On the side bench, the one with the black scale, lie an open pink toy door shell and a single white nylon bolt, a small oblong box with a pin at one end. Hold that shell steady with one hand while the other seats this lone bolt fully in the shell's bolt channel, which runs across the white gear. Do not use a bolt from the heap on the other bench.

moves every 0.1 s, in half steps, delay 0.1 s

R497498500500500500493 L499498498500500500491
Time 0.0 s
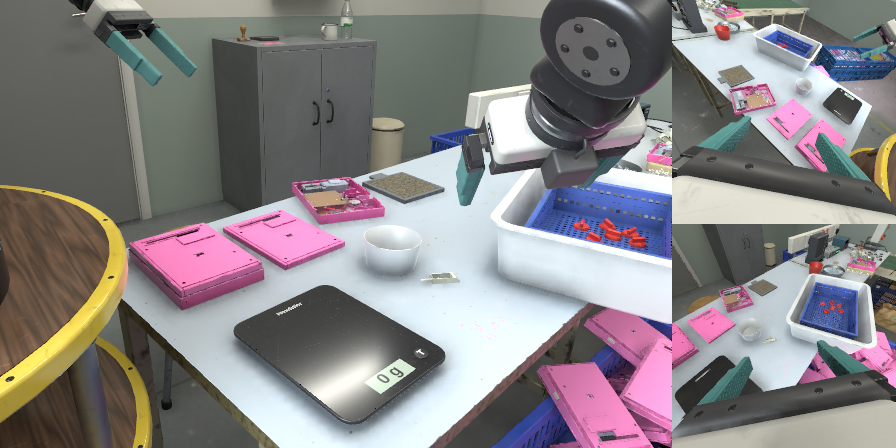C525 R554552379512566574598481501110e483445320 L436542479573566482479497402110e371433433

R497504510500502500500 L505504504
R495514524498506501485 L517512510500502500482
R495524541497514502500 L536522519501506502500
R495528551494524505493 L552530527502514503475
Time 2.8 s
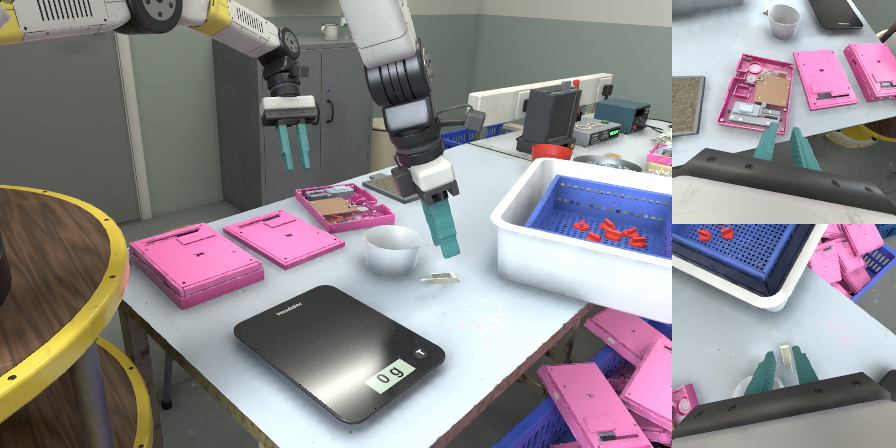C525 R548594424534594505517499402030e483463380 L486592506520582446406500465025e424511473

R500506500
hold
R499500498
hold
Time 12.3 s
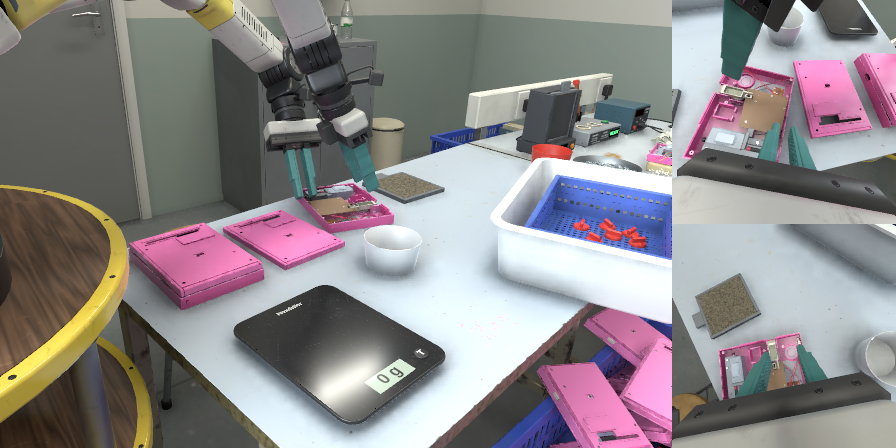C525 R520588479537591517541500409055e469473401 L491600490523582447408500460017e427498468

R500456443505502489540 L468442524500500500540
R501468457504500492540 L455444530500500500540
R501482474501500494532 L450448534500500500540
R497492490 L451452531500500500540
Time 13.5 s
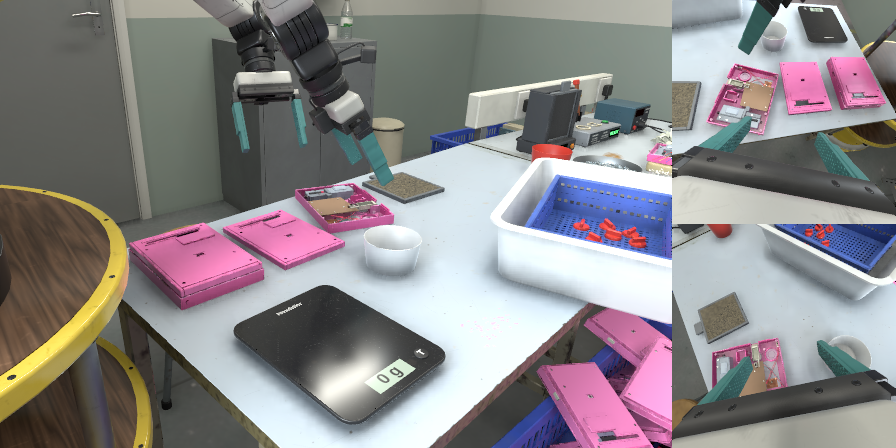C525 R521578466546587520540500408110e460458395 L475579502523582447408500460110e416485470

hold
hold
hold
L502496496
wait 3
R500498497
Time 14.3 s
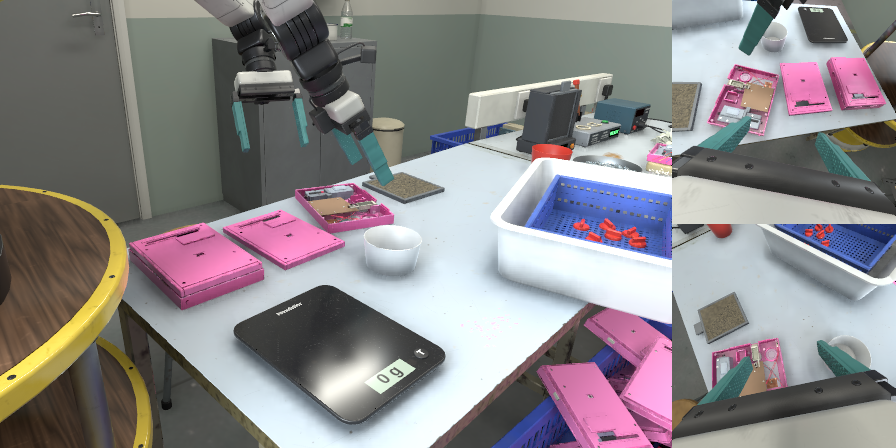C525 R521578466546587520540500408110e460458395 L475579502523582447408500460110e416485470

hold
hold
hold
hold
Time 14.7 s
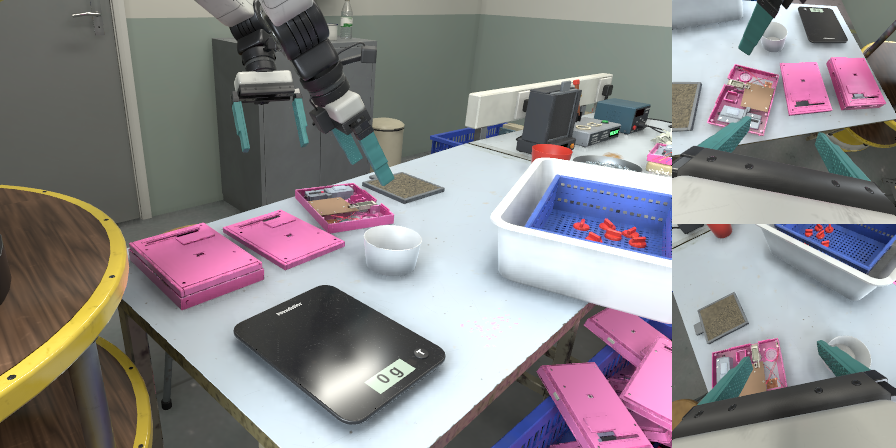C525 R521578466546587520540500408110e460458395 L475579502523582447408500460110e416485470

hold
hold
hold
hold
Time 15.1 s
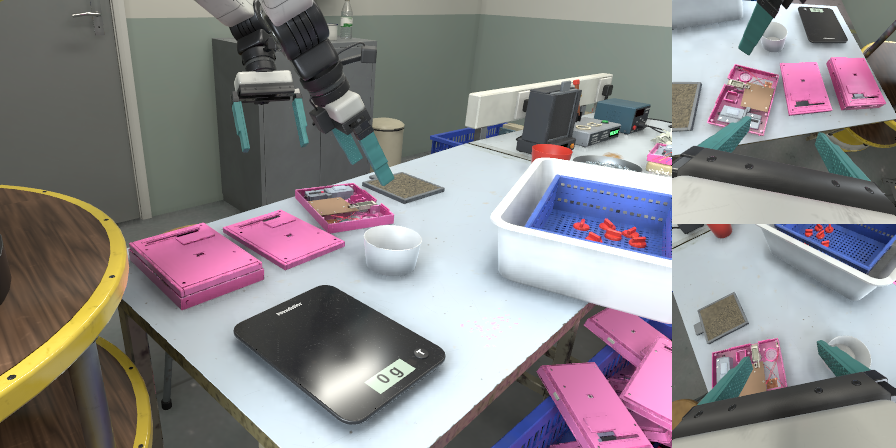C525 R521578466546587520540500408110e460458395 L475579502523582447408500460110e416485470

done
